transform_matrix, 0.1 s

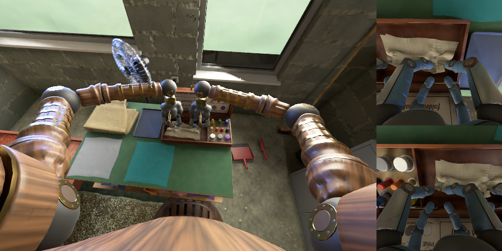R 629 -31 924, 0 0 -100, 71 71 0, 46, tips 0 -33 179, 33 0 179, 0 33 179, -33 0 179. L 629 136 924, 0 0 -100, -71 70 0, 46, tips 0 33 179, 33 0 179, 0 -33 178, -32 0 179. Camera 105 3 1707, 53 4 -85, 7 -100 0
right matrix: -0.705 0.709 0.003 0.629 0.709 0.705 -0.003 -0.031 -0.004 0.000 -1.000 0.924; gripper: 0.046; thumb: 0.000 -0.033 0.179; index: 0.033 0.000 0.179; middle: 0.000 0.033 0.179; ring: -0.033 0.000 0.179
left matrix: -0.704 -0.710 0.003 0.629 -0.710 0.704 -0.002 0.136 -0.001 -0.004 -1.000 0.924; gripper: 0.046; thumb: 0.000 0.033 0.179; index: 0.033 0.000 0.179; middle: 0.000 -0.033 0.178; ring: -0.032 0.000 0.179

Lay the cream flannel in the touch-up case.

right matrix: -0.705 0.709 -0.001 0.629 0.709 0.705 -0.005 -0.030 -0.002 -0.004 -1.000 0.937; index: 0.034 0.000 0.179
left matrix: -0.704 -0.710 0.000 0.628 -0.710 0.704 -0.001 0.136 0.001 -0.001 -1.000 0.938; gripper: 0.047
